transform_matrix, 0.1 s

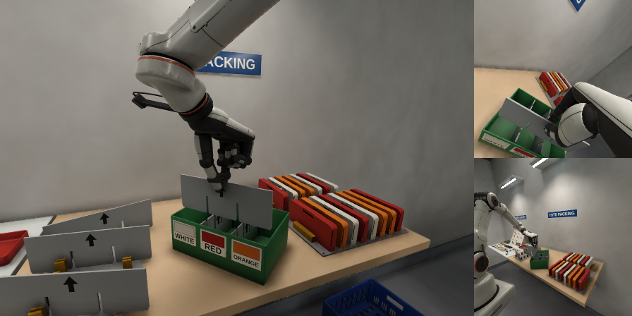R 648 60 201, 0 -10 -100, 27 -96 9, 0, tips 22 56 176, 23 75 178, 9 64 89, -14 60 80, -31 59 73. Base. Camera 220 375 395, 74 -63 -24, -64 -77 2
matrix: 0.962 0.272 -0.001 0.648 0.270 -0.958 -0.098 0.060 -0.027 0.094 -0.995 0.201; gripper: 0.000; thumb: 0.022 0.056 0.176; index: 0.023 0.075 0.178; middle: 0.009 0.064 0.089; ring: -0.014 0.060 0.080; little: -0.031 0.059 0.073
base: 0.000 0.000 0.000

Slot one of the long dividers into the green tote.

matrix: 0.958 0.286 -0.014 0.648 0.283 -0.954 -0.096 0.061 -0.041 0.088 -0.995 0.196; thumb: 0.024 0.071 0.171; index: 0.026 0.061 0.172; ring: -0.014 0.061 0.080; little: -0.030 0.059 0.073
